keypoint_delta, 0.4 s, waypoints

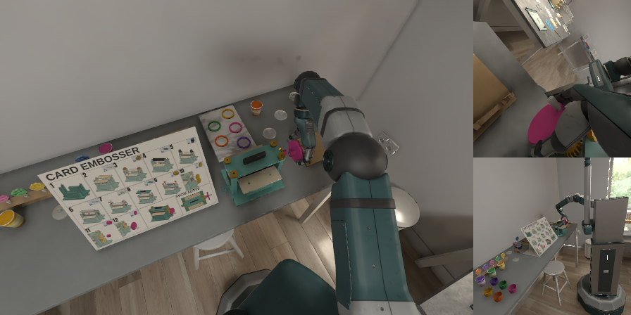R 214 662 441, -26 97 0, 33 8 -94, 80, tips 15 -2 124, 21 97 125, 4 90 125. Base. Head 48 58. Camera 1618, 0 85 53, 100 0 0

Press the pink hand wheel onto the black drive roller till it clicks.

R482524503511505481501498509t501513501i499487501m500500500 B500500500 E499500
